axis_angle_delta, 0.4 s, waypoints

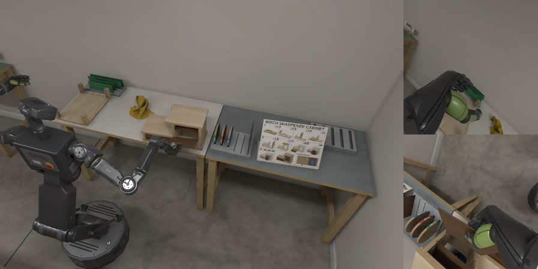R 368 -660 197, 91 -28 -31, -38 -23 -90, 0, tips 15 38 123, 20 52 125, 4 51 124, -13 49 121, -27 50 108. L 398 407 460, 67 -69 -26, -72 -70 -2, 60, tips 15 -10 124, 21 -85 126, 4 -84 126, -13 -85 122, -28 -87 109. Base. Camera -750 -1118 1528, 67 19 -71, 28 -96 1

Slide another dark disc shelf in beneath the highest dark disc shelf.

right position: 0.5 0.1 0.1; rotation: 0.45 0.52 -0.73 0.6; thumb: 0.5 3.0 -1.5; index: -0.1 -1.9 -1.0; middle: 0.0 -0.6 -0.3; ring: 0.1 -0.3 -0.2; little: 0.0 0.0 0.0
left position: 0.0 0.0 0.0; rotation: -0.38 -0.93 0.04 0.8; gripper: 5.9; thumb: 0.0 0.0 0.0; middle: 0.0 -0.1 0.0; ring: 0.0 0.0 0.0; little: 0.0 0.0 0.0
base: 0.0 0.0 0.0
